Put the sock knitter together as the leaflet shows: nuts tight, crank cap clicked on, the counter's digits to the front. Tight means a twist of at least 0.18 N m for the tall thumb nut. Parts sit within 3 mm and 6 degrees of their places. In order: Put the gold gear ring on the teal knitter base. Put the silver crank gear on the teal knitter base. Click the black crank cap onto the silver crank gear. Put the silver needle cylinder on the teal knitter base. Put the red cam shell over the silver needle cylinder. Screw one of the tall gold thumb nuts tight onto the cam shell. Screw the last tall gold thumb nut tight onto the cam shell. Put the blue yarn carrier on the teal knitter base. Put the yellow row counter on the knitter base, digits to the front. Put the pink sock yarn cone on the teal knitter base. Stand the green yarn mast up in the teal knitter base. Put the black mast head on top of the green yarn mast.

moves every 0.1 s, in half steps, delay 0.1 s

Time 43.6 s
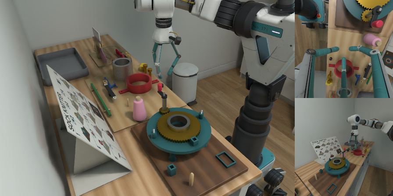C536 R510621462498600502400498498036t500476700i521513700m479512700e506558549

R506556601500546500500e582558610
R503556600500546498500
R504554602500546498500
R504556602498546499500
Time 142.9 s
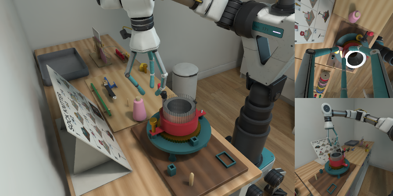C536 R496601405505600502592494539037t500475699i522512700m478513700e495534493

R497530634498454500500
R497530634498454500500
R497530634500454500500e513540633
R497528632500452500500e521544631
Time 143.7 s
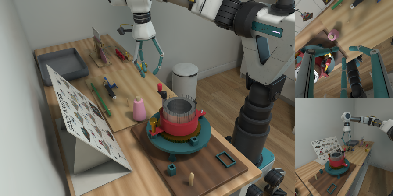C536 R494612452503600501556497582037t500475699i522512700m478513700e501550539

R497530634500454500500
R497530634500452500500
R497528632500452502500
R499528634500452502500
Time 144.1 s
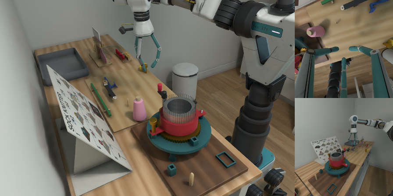C536 R493617475503600501531499595037t500475699i522512700m478513700e514560559

R499528634500452502500
R497530632500452502500
R497528634500452502500
R497528634500454502500
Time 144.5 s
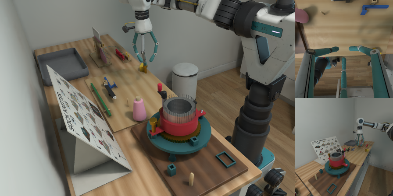C536 R491623499501600500503500600037t500475699i522512700m478513700e530572574

R497528634500454502500e606564555
R497530632500452500500e601552546
R497530632500452502500e605530543
R497538616500458502500e595504537
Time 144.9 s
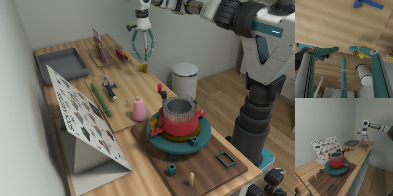C536 R490628522501600499475501597037t500475699i522512700m478513700e548582584

R500550586502470501500e576496527
R499556549502480501500e549494515
R499552523e527500508
R501538506
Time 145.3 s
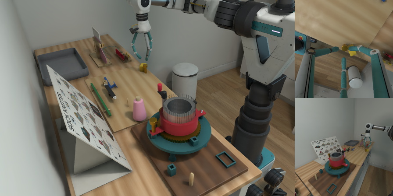C536 R490638534501600500462500592037t500475699i522512700m478513700e559581587

R502522500
hold
R502502500
hold
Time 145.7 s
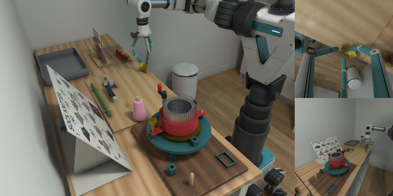C536 R490641534500600501461500592037t500475699i522512700m478513700e559581587

hold
hold
R503514497
R503530497498500500500
R504540499
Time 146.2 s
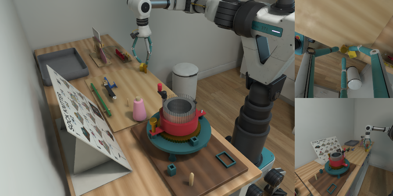C536 R490643534500600500461500592037t500475699i522512700m478513700e560581587

R502536500
R502522500
hold
hold
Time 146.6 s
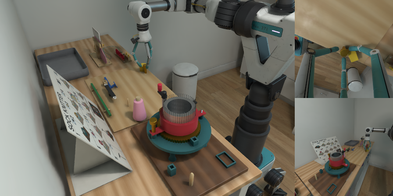C536 R490648534500600500461500592037t500475699i522512700m478513700e560581588

hold
Rt500502501i497499500m503498500
Rt500508501i492496500m508495500
Rt500501499i498499499m502498499
Rt500507497i491495497m509495497
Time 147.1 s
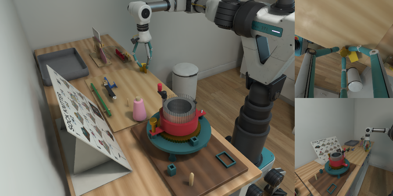C536 R490648534500600500461500592026t500480700i517510700m483510700e561581588

Rt500513496i484491495m516491495
Rt500519495i478487492m522487492
R504494499i479488492m521488492
R504478499t500515495
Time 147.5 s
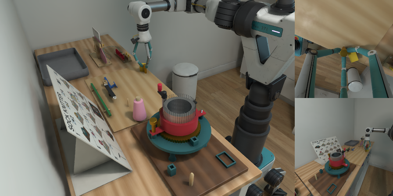C536 R490648534500600500461500592020t500484698i514508699m486508699e561581588

R505456495e496506499
R513438476500490502500
R523430451500480500500
R536440419500464500500
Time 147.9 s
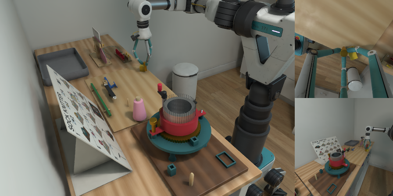C536 R491642532500600500459500591020t500484698i514508699m486508699e559581587

R545452397502454500500e447484486
R552462383502448500500e433484479
R553466378500446500500e426484472
R553466378500446500500
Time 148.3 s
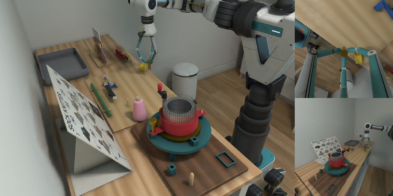C536 R498633515499600501436499577020t500484698i514508699m486508699e548578584

R555466378500446498500
R555466378500446498500
R555468378500448498500
R555468378498448499500
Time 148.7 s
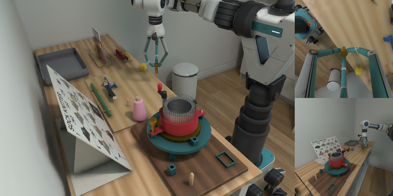C536 R507628494499600501415499553020t500484698i514508699m486508699e530572574

R555466378498446499500e396456416
R555466378498446499500e399450403
R553466378500446500500e402446390
R555468378500446500500e410448380
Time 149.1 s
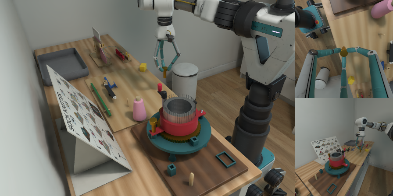C536 R516623473500600500403500523020t500484698i514508699m486508699e511563556

R555466378500446500500e421448375
R555466378498446499500
R556466380500446498500
R556466380500446498500
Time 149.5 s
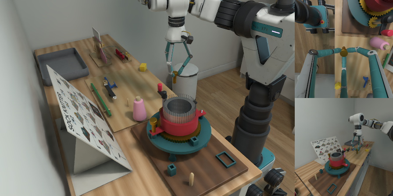C536 R525617452499600501400500491020t500484698i514508699m486508699e497553531

R554468380500446500500e461464355
R555468378498448500500e476464358
R553468378498448500500i479489492m522488491e486466362
R553468378498448499500e495474366
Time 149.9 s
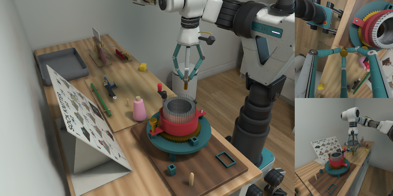C536 R534612431499600501408500460020t500484698i514508699m486508699e492546504

R553472385498448499500e500484372
R543500412500460498500e504498403
R529532442500474500500e499516436
R514546474498488500500
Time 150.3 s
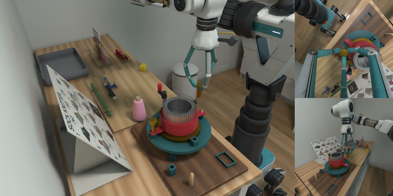C536 R542610412500600501423501436020t500484698i514509699m486508699e493544484

R506542492
R502526500
R502514500
hold
